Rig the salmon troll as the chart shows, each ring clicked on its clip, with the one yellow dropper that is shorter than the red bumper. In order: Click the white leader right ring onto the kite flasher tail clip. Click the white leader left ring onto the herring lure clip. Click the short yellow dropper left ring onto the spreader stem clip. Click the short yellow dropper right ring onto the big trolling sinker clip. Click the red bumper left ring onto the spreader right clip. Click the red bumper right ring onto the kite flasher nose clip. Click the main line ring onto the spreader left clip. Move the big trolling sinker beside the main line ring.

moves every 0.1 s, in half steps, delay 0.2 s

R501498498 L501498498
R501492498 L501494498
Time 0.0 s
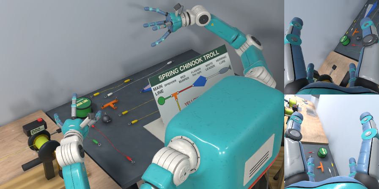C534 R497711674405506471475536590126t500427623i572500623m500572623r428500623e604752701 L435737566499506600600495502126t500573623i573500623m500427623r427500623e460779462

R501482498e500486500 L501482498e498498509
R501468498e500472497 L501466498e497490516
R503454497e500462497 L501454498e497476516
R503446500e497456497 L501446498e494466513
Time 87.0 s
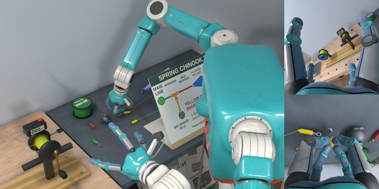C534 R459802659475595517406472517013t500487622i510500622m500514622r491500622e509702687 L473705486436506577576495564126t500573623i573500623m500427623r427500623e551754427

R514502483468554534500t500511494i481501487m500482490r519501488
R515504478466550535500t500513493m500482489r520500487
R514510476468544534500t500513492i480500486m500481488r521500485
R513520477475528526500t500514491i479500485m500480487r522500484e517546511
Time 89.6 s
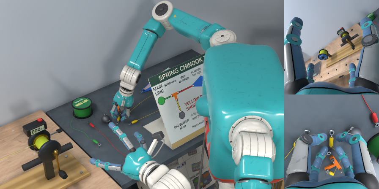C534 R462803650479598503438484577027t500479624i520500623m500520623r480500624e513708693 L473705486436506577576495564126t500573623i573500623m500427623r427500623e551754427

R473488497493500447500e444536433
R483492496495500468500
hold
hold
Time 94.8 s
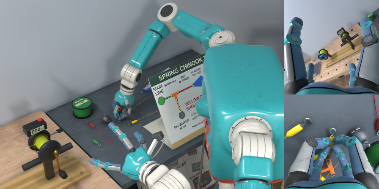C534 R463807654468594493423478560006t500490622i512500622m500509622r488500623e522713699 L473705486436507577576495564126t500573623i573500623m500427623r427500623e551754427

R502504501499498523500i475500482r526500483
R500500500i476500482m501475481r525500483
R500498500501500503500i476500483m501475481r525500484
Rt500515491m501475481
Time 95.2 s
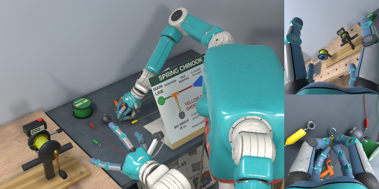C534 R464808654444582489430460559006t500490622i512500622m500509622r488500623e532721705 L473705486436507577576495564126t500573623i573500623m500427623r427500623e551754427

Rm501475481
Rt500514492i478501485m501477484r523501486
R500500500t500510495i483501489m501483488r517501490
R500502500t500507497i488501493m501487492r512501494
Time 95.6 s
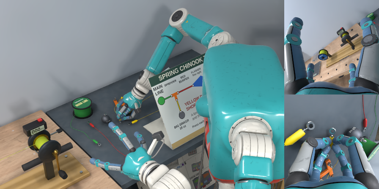C534 R464808654443581489430459559006t500490622i512500622m500509622r488500623e533722705 L473705486436507577576495564126t500573623i573500623m500427623r427500623e551754427

Rt500503498i495500497m500494497r505500497
Rt500500499i501500500m500501500r499500500
Rt500499500i502500500m500502500r498500500
Rt500498500
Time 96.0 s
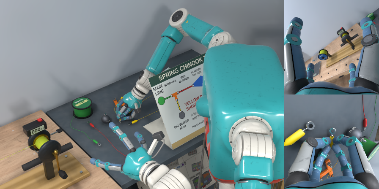C534 R464808654443581489430459559007t500490622i512500622m500510623r487500622e533722705 L473705486436507577576495564126t500573623i573500623m500427623r427500623e551754427

Rt500498500i500500499
Ri499500500
R502494501502500494500t500498501r497500501
R502484501503500485500
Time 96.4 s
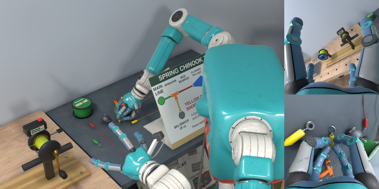C534 R464808654443581489430459559009t500489621i513500622m500511622r488500622e533722705 L473705486436507577576495564126t500573623i573500623m500427623r427500623e551754427

R498482499506500470500t500498501m500502500r498500501
R496486499507500457500i501500501
R491488499510500446500t500498501i502500501m500503501
R491490499512500443500t500500501i500500501m500500501r501500501e426470452
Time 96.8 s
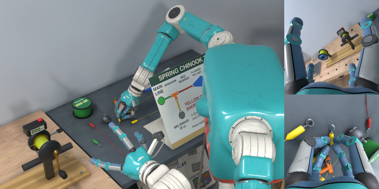C534 R464806654456590492425469558012t500487622i513500622m500512622r485500623e529717703 L473705486436506577576495564126t500573623i573500623m500427623r427500623e551754427

R492492497510500449500t500501499i497500499m500497499r503500499
R493494496505500460500t500501500i499500500m500499500r501500500
R498496496502502475500r501500500
hold
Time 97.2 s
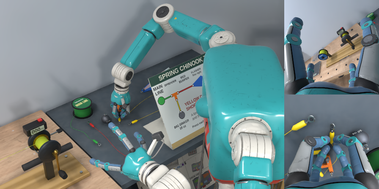C534 R463805654493600499417494556012t500487623i512500623m500512623r486500623e515712694 L473705486436507577576495564126t500573623i573500623m500427623r427500623e551755427

R502498501501500498500
hold
hold
R501500498500502500500
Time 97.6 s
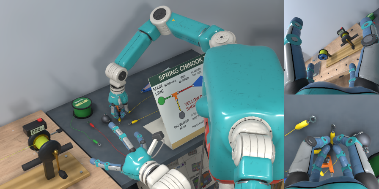C534 R463805654500600500417500556012t500487623i513500623m500513623r487500623e512712691 L473705486436507577576495564126t500573623i573500623m500427623r427500623e551754427

R504502498500506500500
R504504498500508500500
R503506499500506500500
R502506501
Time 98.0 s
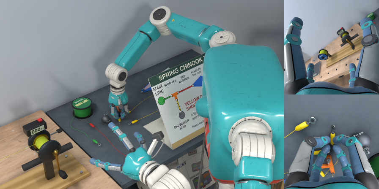C534 R463805653500600500419500558012t500487623i513500623m500513623r487500623e511713691 L473705486436507577576495564126t500573623i573500623m500427623r427500623e551754427

R503506499
hold
hold
R502498501
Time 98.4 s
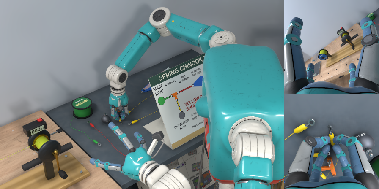C534 R463807653501600500420500560012t500487623i513500623m500513623r487500623e511714691 L473705486436507577576495564126t500573623i573500623m500427623r427500623e551754427

hold
hold
hold
R504496501
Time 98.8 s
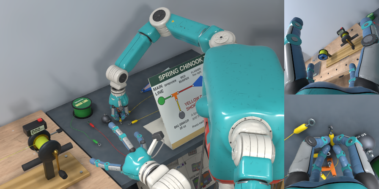C534 R463807653501600500420500560012t500487623i513500623m500513623r487500623e511714691 L473705486436507577576495564126t500573623i573500623m500427623r427500623e551754427

R507496500
R509494501
R512494501
R513496502
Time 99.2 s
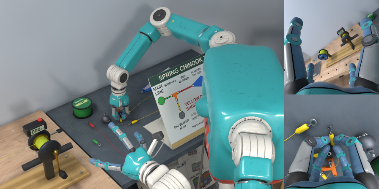C534 R464807653501600500420500560012t500487623i513500623m500513623r487500623e512714691 L473705486436507577576495564126t500573623i573500623m500427623r427500623e551754427

R511496502
R506496502
hold
hold
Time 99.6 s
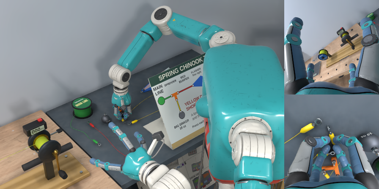C534 R466806654500600500420500560012t500487623i513500623m500513623r487500623e513713692 L473705486436507577576495564126t500573623i573500623m500427623r427500623e551754427

R504498501
R508496503
R511496505
R513496506
